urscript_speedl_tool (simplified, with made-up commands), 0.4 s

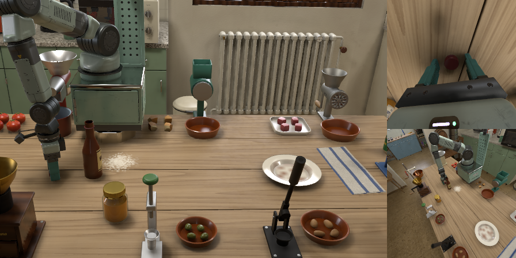R -441 776 1193, 0 100 0, -40 0 92, 62. Camera 792, 1 45 89, 100 -3 0

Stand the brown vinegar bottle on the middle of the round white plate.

speedl(in_tool([0.000, 0.002, -0.050, 0.00, 0.00, 0.00]), a=5)
rq_move(86)
